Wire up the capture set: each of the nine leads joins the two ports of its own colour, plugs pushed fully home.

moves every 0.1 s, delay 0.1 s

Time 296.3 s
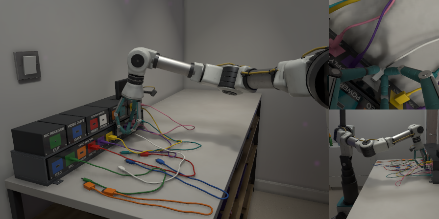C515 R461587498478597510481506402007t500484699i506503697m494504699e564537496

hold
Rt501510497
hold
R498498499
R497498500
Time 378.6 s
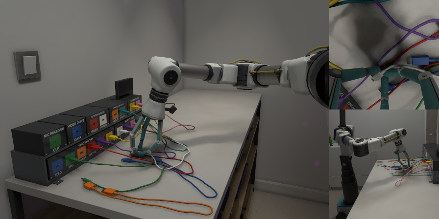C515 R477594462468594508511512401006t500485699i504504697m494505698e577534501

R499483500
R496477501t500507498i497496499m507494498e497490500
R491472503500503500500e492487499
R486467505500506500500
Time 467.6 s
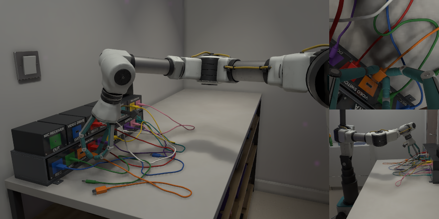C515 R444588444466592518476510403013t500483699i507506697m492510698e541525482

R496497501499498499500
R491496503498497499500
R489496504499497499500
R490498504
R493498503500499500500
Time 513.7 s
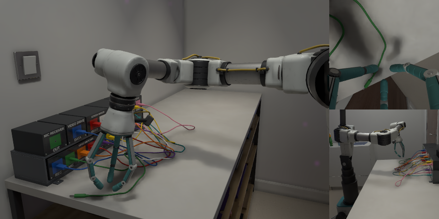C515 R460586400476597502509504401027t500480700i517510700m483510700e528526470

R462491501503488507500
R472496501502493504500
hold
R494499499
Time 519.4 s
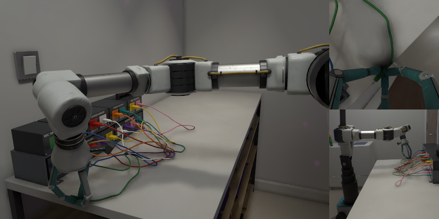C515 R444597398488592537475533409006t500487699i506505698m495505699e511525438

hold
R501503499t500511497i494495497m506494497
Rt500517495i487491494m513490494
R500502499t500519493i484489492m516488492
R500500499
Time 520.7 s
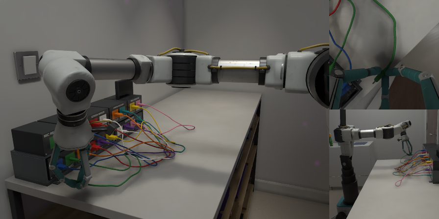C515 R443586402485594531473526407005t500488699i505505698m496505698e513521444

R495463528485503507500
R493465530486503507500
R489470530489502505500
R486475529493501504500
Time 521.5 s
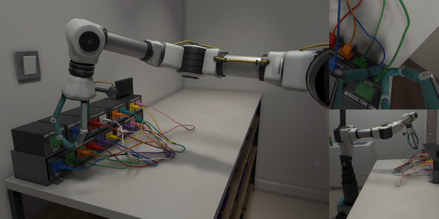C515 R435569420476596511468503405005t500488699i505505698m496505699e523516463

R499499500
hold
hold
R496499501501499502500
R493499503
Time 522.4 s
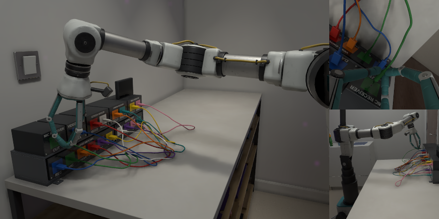C515 R431569422474596512469503405005t500488699i505505698m495505699e523516463

R496499501
R497499501
hold
hold
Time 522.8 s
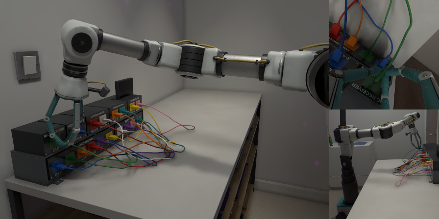C515 R430569422473596512469503405005t500488699i505505698m495505699e522516462

hold
R499499499500500501500t501515495i489489494m511487493
R498499500t501518493i485487492m515485491
R497498501501500501500t501519493
R496498501501500501500t501519493
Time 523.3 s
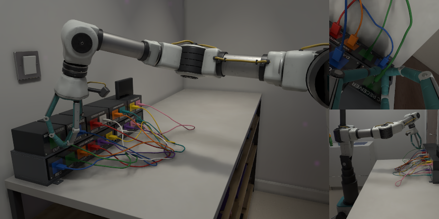C515 R429569423473596512469503405004t500488699i505504698m496505698e522516462

R496498501501500502500t501522492i481486490m517483490
R496499501501500502500t501524491i478484488m520482488
Rt501526489i476482486m523480486
Rt501526489
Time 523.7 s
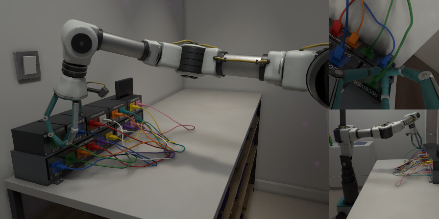C515 R428568423471595512469503405004t500488699i505504698m497504698e522516462

R498499500
Rt501526490m521480487
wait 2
R497499500t501528488i473481484m523478485
R496499501501500501500t501528488m524478485
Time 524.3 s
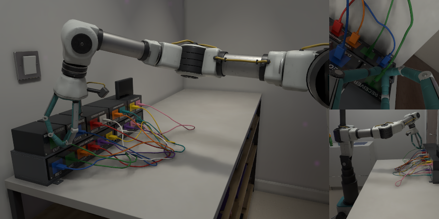C515 R428568423471595513469503405003t500488699i505504697m497504698e522516462

R495499502501500502500t501528488i472481484
R494499502t501528488
R493499503501500502500
R493499503501500502500
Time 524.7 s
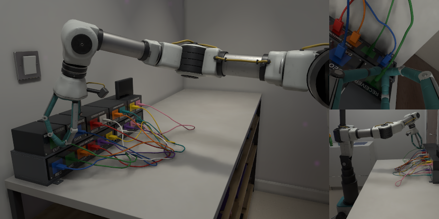C515 R427568424470594513469503405003t500488699i505504697m498504698e522516461

hold
R496499501
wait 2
R495499502t501530487i470479482m525476484
R494499502501500502500t501531486i469478481m525476483
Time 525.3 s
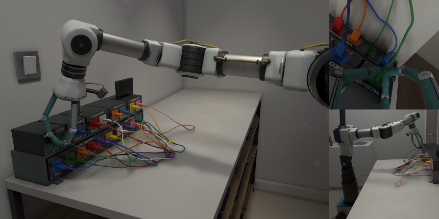C515 R427568424469594514469504405003t500488699i506504697m498504698e522516461

Rt501531486
Rt501531486
Rt501531486
Rt501531487m524476484
Rt501531486m523476484
Rt501531486
R497499501t501516494i484488492m512487493
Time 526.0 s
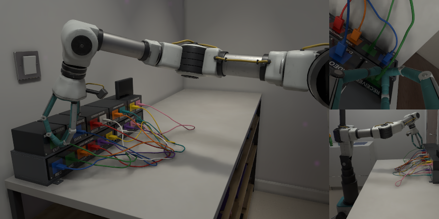C515 R426568424468594514469504405003t500488698i505504697m498504698e522516461

R500499500t500500501i500500501m500500501
R502499499t500499500i501500500m499500500
Rt500499500i501501500m499501500
R503499499t500499499i501500499m498500499
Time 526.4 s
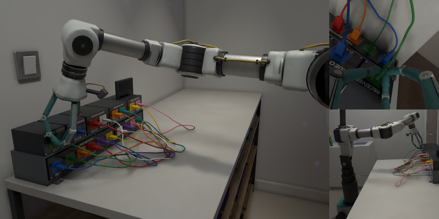C515 R426568424468594514468504405008t500485699i508506699m497505699e523516462

R504498498t500498499i501501499m497500499
R505495497t500497500m497500500
R506491496t500499500i501501500m497500500
R509484497t500495501i506503501m490504501
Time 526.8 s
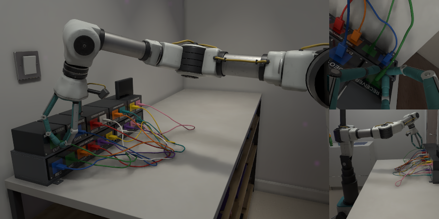C515 R427567423468594514469504405012t500483699i509507698m494506698e523516463

R512478498i508504501m489505501
R518471502499501500500i508503501m490504501e508485510
R525465507499502499500i505502501
R532461513498504499500t500496500i506503501m494502500
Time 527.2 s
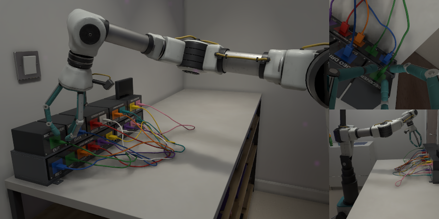C515 R433559424468594514468503405029t500479699i517510699m483511699e526511466

R536461516497506499500t500490500i510505500m490505500
R538464520497508498500t500485500i513507500m487507500
R539467522496509498500t500483500i515508500m485509500
R540470524496510497500t500483500i515509500m485509500
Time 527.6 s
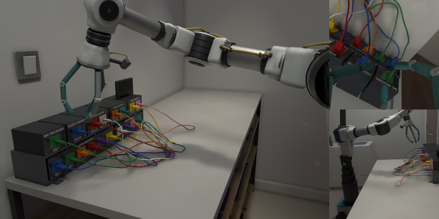C515 R445547431470595513460500408059t500463699i531518699m469518699e533506474

R541472525496510498500t500483500i516509500m484509500e530483525
R542474526496510498500t500483500i516509500m484509500e536476526
R543476526496510498500t500483500i516509500m484509500e539476526
R544479527496510497500t500483500i516509500m484509500e540478524
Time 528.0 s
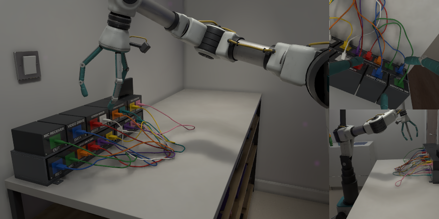C515 R460538440473596512450496414104t500441699i550529699m450529699e545499483

R545483527496510497500t500483500i515509500m485509500e543482524
R546486527497509498500t500483500i515509500m485508500e543490524
R547488526497507498500e546491522
R543492524498505498500e544493520
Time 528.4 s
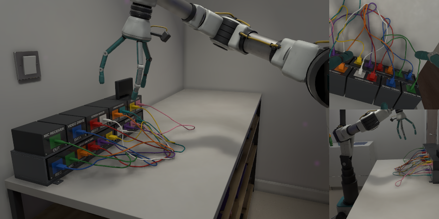C515 R473533449476596511441494419143t500422700i567539700m433539700e556495489

R535494520
R526496513
R515498506
hold
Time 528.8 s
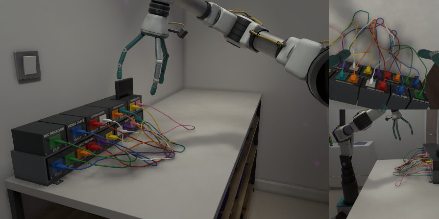C515 R485532456478597510439494421149t500419700i570540700m430540700e570493495

R501499499500500500500
hold
hold
R496500500501498500500t500503500i498499500m503499500
R492501502502495499500t500508500i493496500m507496500
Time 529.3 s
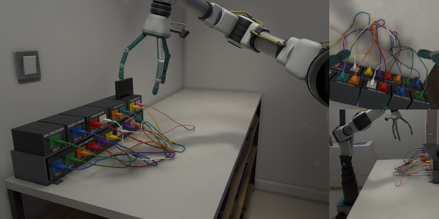C515 R486532456478597510439494421149t500419700i570540700m430540700e570493495

R488502504503493499500t500512500i490494500m510494500
R488503504504491499500t500512500i490494500m510494500
R488503504504491499500t500512500i490494500m511494500
R489504504505490499500t500512500i490494500m511494500
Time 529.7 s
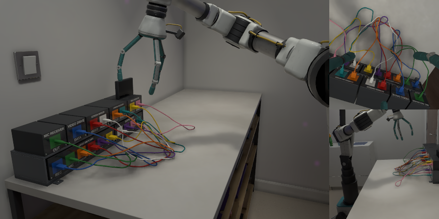C515 R482533458478597511445497416123t500433700i559534699m441534699e567493494

R488504504505489499500t500512500i489494500m511494500
R489505504505489499500t500512500i489494500m511494500
R489505503505488499500t500512500i489494500m511494500
R490505504505488498500t500512500i490494500m510494500
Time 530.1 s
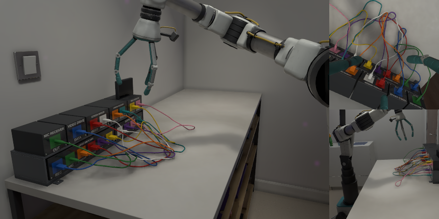C515 R478535459478597513455502411096t500446700i548528699m453527699e565494493

R490506504505487498500t500512500i490494500m510494500
R490506504506487498500t500512500i490494500m510494500
R490507503506487499500t500512500i490494500m510494500
R490507503506487499500t500512500i490494500m510494500
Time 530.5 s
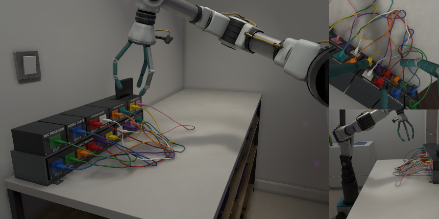C515 R474537462478596516471509405063t500464700i534519699m467519699e562494492

R490507503505487499500t500512500i490494500m510494500
R491508504506487498500t500505500i490495500m509495500
R491508504506486498500t500504500i496498500m504498500
R491508503506486498500
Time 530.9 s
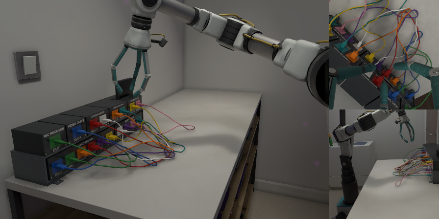C515 R471540463477596518484515402038t500476700i523513700m478513699e561495492

R491508503506486499500t500509498i492495498m508495498
R492508503505487499500t500501500i498499500m501499500
R492509503505487499500
R493509504505488499500t500496501
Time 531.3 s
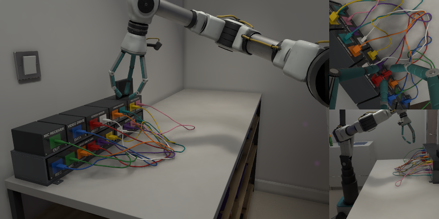C515 R467543465476595521502522403027t500480699i517510699m483510699e560496492

R492510503506488499500
R493509503505488499500
R493509503505488498500
R493510503505489498500
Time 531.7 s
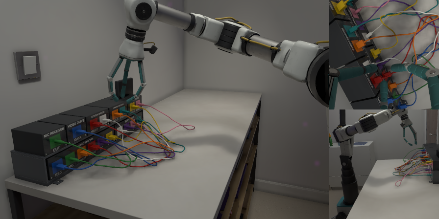C515 R464547467474594523517528406032t500478700i519511699m481511699e559498492

R493510503505490499500
R494511503504490499500
R494510504504491499500
R494510504503492499500
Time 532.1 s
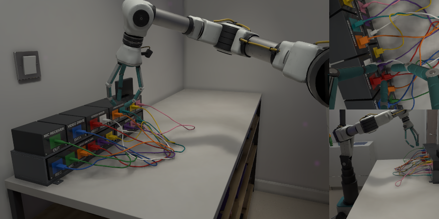C515 R461551469473593525529533410032t500478700i519511699m481511699e558499492

R494510503503494500500
R494511503502496500500
R495511503
R495511503
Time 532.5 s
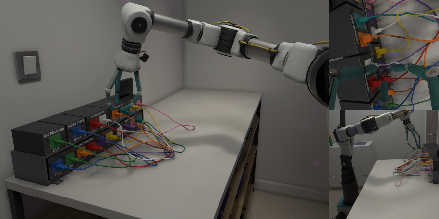C515 R459554470472592526535535413032t500478700i519511699m481511699e558501492

R495511503
R496511503e498504500
R496512503e500504501
R496513503t500499500i501500500m499501500
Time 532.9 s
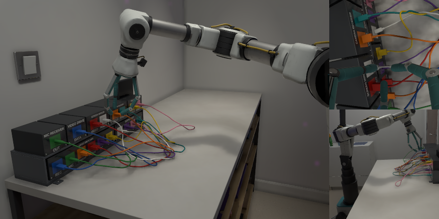C515 R457559472472592526536535413032t500478700i519511699m481511699e557503492

R499519504
R503526506t500501500i500499500m501500500
R506531507t500507498i492495498m508495498
R507531508t500502500i498499500m502499500
